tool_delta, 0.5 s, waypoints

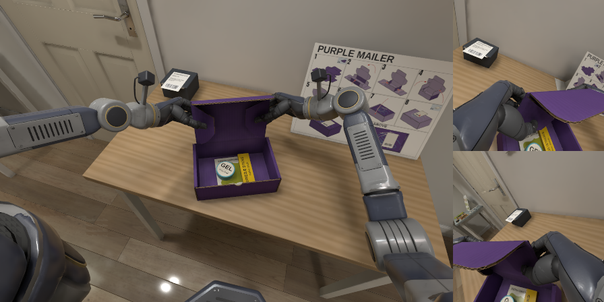R 90 444 471, -84 51 -19, -15 12 98, 2, tips 16 39 124, 22 56 125, 5 56 124, -12 56 121, -27 55 109. L -65 435 447, 85 52 -7, 4 -18 -98, 27, tips 14 -27 124, 21 -67 125, 4 -69 125, -12 -66 121, -28 -67 109. Base. Head 12 52. Camera 1385, 0 79 62, 100 0 0

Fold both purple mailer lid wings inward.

R493499504506497501498t498523490i497485493m500492496r500497499l501498499 L503496503500499500486t502490498i500506499m500506500r500500500l500503500 B500500500
